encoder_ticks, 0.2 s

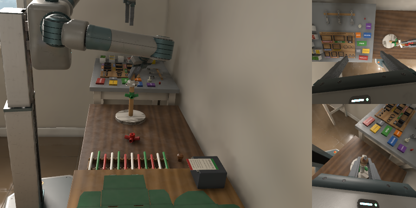R joints 85 16 -99 102 101 -50 -32, 489 143 282, -21 54 -82, 93 36 0, 26. L joints 140 64 -124 96 111 -99 27, 534 491 550, 0 0 -100, 0 -100 0, 128. Torso joints 800. Base. Camera 82 -1501 803, 30 87 -38, 95 -30 8
3013,2230,922,3208,3197,1484,1681,26,3636,2777,635,3139,3310,916,2359,128,800,0,0,2048

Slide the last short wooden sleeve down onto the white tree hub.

3007,2231,920,3205,3193,1485,1679,43,3636,2777,635,3140,3309,916,2359,128,800,0,0,2048
